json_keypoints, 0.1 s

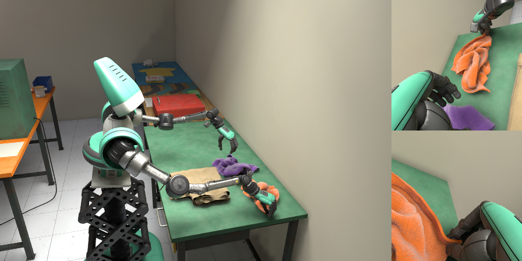R 729 -371 820, 17 -10 -98, 85 -49 20, 0, tips 16 36 125, 24 51 126, 5 49 127, -12 47 121, -27 49 110. L 616 -14 991, -1 0 -100, -71 70 1, 50, tips 15 -15 125, 21 -79 125, 4 -80 125, -13 -80 122, -28 -82 109. Base. Camera 71 -1448 1841, 22 87 -43, 97 -24 1
{"right": {"points": [708.1, -359.3, 937.7, 720.4, -366.5, 818.1, 737.4, -376.2, 822.1], "thumb": [16.5, 36.4, 125.3], "index": [23.8, 51.1, 126.0], "middle": [4.7, 49.2, 126.7], "ring": [-12.3, 47.1, 121.4], "little": [-27.2, 49.1, 109.7]}, "left": {"points": [616.8, -13.7, 1110.8, 591.1, 10.8, 991.0, 640.5, -38.1, 990.6], "thumb": [14.5, -14.8, 124.8], "index": [21.0, -78.9, 125.4], "middle": [3.8, -79.7, 125.3], "ring": [-12.7, -79.9, 122.0], "little": [-27.8, -81.7, 109.5]}, "base": [0.0, 0.0, 0.000]}

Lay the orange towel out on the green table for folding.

{"right": {"points": [708.4, -359.2, 936.2, 720.7, -366.4, 816.6, 737.7, -376.1, 820.6], "thumb": [20.3, 75.3, 105.4], "index": [17.9, 28.3, 115.1], "middle": [5.2, 36.0, 119.4], "ring": [-12.3, 47.2, 121.3], "little": [-27.1, 49.5, 109.6]}, "left": {"points": [617.2, -13.7, 1110.5, 591.5, 10.8, 990.7, 640.9, -38.1, 990.3], "thumb": [14.7, -15.0, 124.8], "index": [20.9, -78.7, 125.4], "middle": [3.8, -79.3, 125.3], "ring": [-12.7, -79.2, 122.0], "little": [-27.4, -81.6, 109.4]}}
